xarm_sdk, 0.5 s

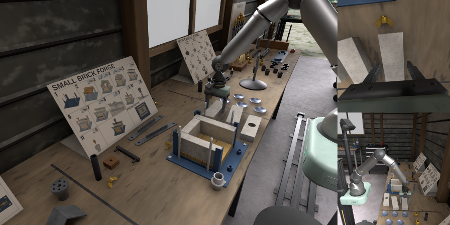R 534 -53 33, 0 0 -100, 100 -2 0, 75. Base. Camera 246 837 556, 45 -72 -52, -85 -53 0
arm.set_servo_cartesian([534.0, -52.8, 32.6, -180.0, -0.2, 88.6])
arm.set_gripper_position(577)
base.move(0.0, 0.0, 0.0)

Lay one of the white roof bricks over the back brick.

arm.set_servo_cartesian([533.7, -52.8, 32.0, -180.0, -0.2, 89.1])
arm.set_gripper_position(469)
